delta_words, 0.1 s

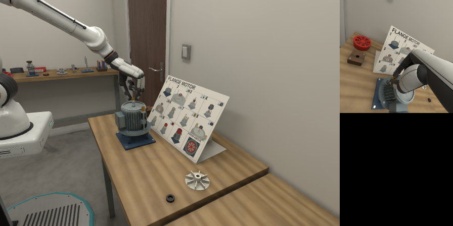R -166 317 889, 2 100 1, 98 -2 18, 1, tips 25 50 177, 23 82 178, 9 63 99, -14 58 89, -30 57 80. Base. Camera 512, 1 41 91, 100 -3 0

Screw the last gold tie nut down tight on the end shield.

R near 1 tipaway 0 open 6t497496500i500505500m500500499r500500500l500500500 B500500500
